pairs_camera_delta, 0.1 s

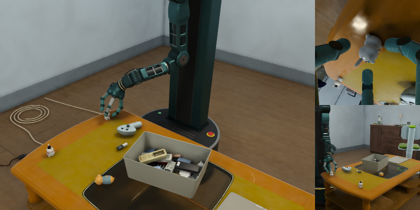R -259 37 1658, -42 89 16, 79 45 -43, 57, tips 0 -37 152, 32 19 152, -32 18 152. Camera 905, 2 -87 -50

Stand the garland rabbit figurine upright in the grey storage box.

position x=+0 y=+4 z=+2 grip=+1 thumb thumb_x=+0 thumb_y=+0 thumb_z=+0 index index_x=+0 index_y=+1 index_z=+0 middle middle_x=+0 middle_y=+0 middle_z=+0
